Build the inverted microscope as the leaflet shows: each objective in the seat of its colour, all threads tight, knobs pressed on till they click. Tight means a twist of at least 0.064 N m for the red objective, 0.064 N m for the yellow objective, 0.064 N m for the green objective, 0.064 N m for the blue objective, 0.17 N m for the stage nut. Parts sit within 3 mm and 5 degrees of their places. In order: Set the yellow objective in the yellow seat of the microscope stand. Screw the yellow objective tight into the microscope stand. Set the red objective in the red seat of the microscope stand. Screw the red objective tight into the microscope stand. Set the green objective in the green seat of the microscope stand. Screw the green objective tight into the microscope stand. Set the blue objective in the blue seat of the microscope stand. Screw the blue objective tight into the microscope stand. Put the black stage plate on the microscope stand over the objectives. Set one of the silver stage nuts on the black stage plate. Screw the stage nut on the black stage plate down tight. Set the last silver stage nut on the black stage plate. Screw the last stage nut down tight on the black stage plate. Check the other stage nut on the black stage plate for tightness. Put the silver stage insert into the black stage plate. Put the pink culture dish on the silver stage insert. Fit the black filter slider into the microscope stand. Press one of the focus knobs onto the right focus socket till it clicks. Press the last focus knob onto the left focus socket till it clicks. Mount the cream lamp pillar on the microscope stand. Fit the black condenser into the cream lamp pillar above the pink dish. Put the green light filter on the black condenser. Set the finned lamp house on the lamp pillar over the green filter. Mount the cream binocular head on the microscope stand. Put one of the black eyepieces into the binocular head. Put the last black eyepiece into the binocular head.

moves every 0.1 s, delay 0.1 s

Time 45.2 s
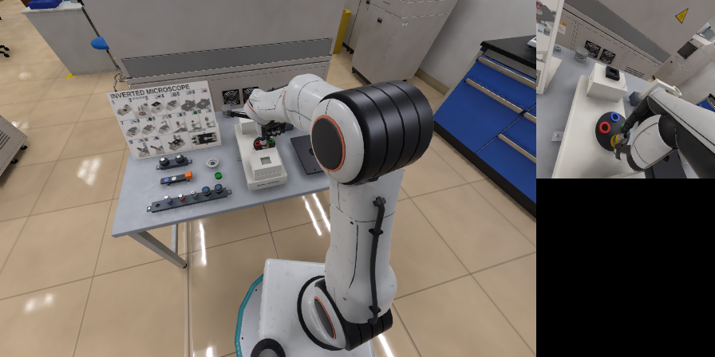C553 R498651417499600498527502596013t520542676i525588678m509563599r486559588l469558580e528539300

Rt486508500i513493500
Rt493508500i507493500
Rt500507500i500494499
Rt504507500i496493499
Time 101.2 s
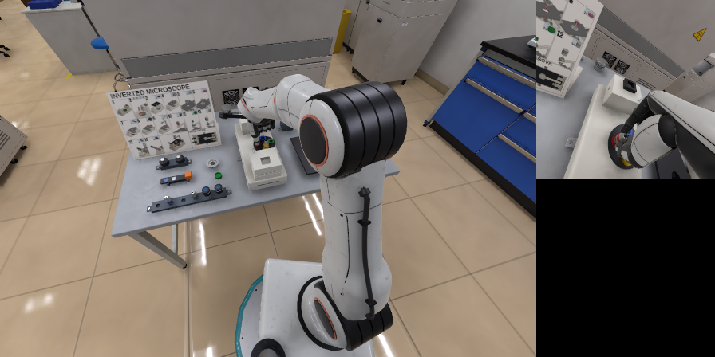C553 R488652423501600500513500599005t520547676i523585678m509562591r486558581l469559573e524542305

R501499498500509500500m500502498r500502499
R501499498500509500500
R501499498500510500500
R501499498500510499500
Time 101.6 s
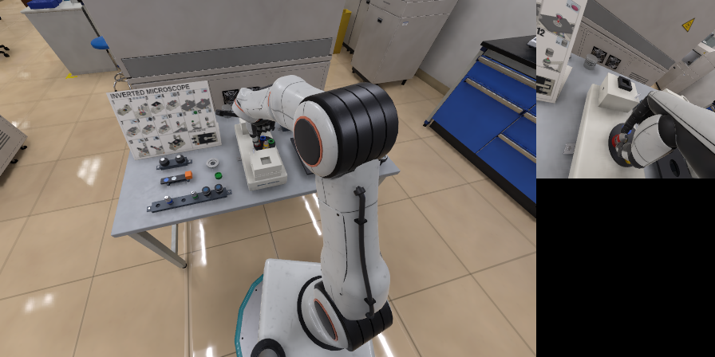C553 R488652423500600500526500596006t519547676i523585678m509564589r486560580l469559572e522543305

R501499498500509499500t506517495
R501499498500506500500
R501499498500504500500
R501499498499503500500
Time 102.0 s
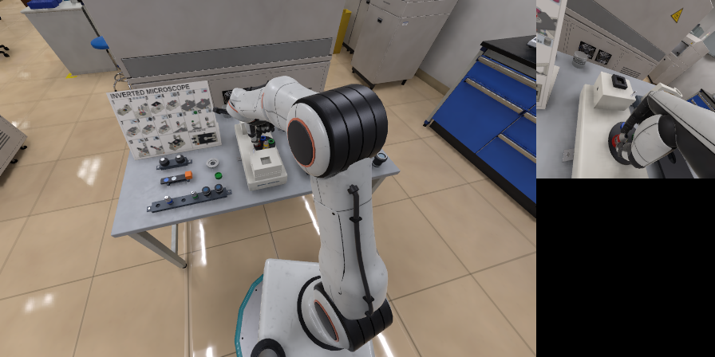C553 R488652423501600501537499593006t519547676i523585678m509564589r486560580l469559572e521543306

R501499498499503500500t507517495
R501499498500503500500
R501499498500504500500
R501499499500500500500
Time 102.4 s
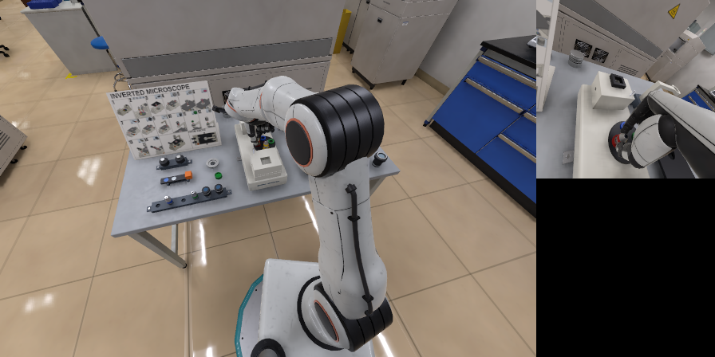C553 R488652423501600500541499591006t519547676i523585678m509564589r486560580l469559572e520544307

hold
Rt509517495i502484495
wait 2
Rt507514496i501487496
Rt503505499i501495499
Rt500499500i500501500
Rt500499500i500501500
Rt500498500i499501500
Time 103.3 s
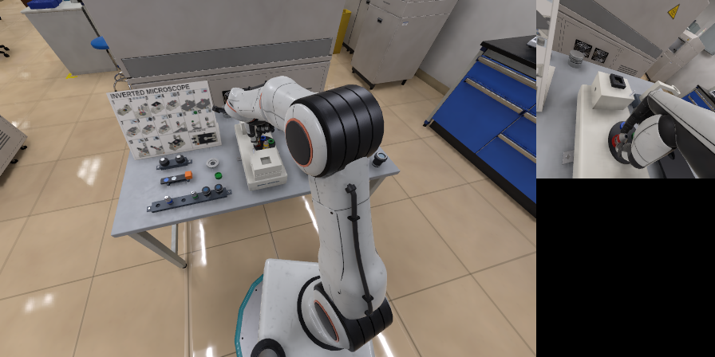C553 R488652423501600500540499592008t518546676i523587678m509564589r486560580l469559572e520544307

Rt500498500i499502500
Rt501495500i500505500m500499502r500499501l500499501
Rt502496500i500506499m500498507r500499502l500498505
Ri499504499m500496508r500498509
Ri499501500m500499509r500500507l501498508
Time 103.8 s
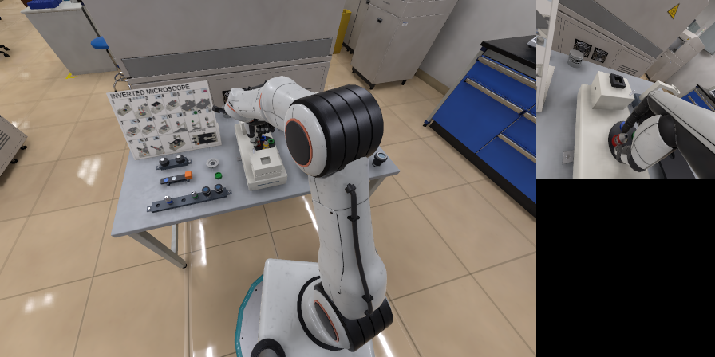C553 R488652423501600500540500592015t520540676i522593678m509562595r486559584l469557576e520544307

R501497499t501500500r500499504l501500505
R501490499m499501506r500500503l500501504
R500482499m499500503r500500503l500500502
R499474498m500500503r500500503l500500502
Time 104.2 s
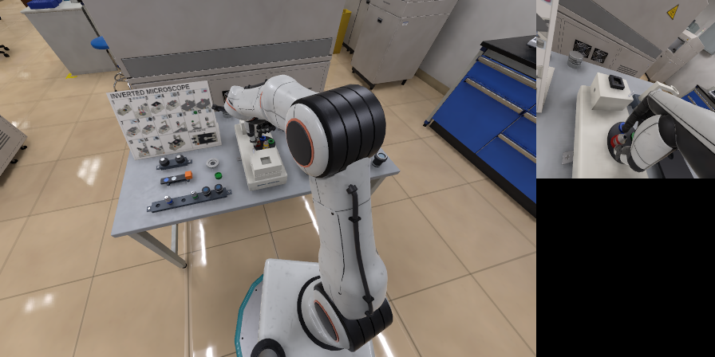C553 R488648423501600500540499592015t521540676i522593678m509561602r486558590l469557582e521543306

R497471496500499500500t501497500i500502500m500501503r500500503
R489474488500494500500t501496500i500503500r500499502l501499501
R480482478500489500500r500499502l501499501
R474490472500480500500t500498500m500500501l501499501
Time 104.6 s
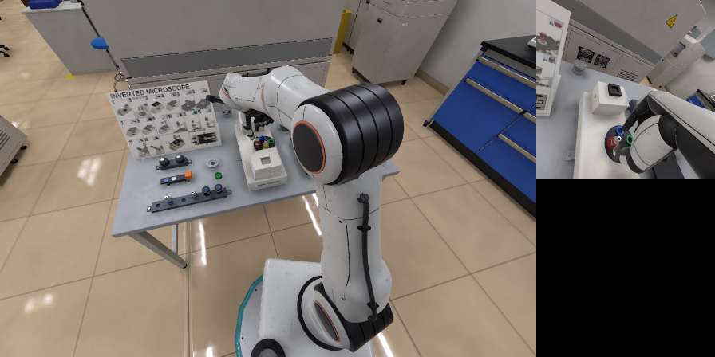C553 R483638418501600501532499595021t522537676i522596678m509562605r486558593l469556584e523539299

R473495471499472500500
R476498474499469501500
R480499478499469501500
R484500482500472502500
